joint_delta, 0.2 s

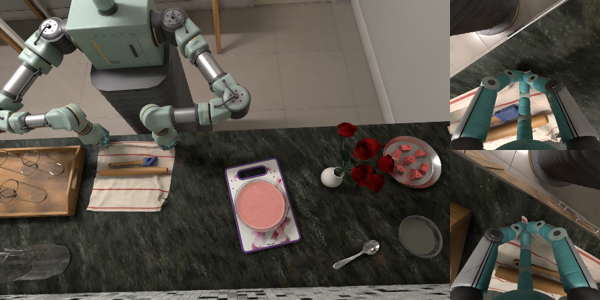R joints 80 40 -88 132 -135 112 146, 361 -152 926, 0 0 -100, 3 100 0, 2, tips 0 -6 147, 8 6 147, -9 6 147. L joints 82 37 -89 126 -133 110 142, 386 135 927, 0 0 -100, 3 100 0, 0, tips 0 6 148, 10 -6 147, -5 -4 148. Torso joints 384. Base. Camera 799 378 1899, -36 -2 -93, 6 100 -4

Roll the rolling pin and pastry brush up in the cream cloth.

R499499498499499500500532t500528481i469481473m533480472 L499500499501500501501503t500484489i478513486m520513484 B500500500
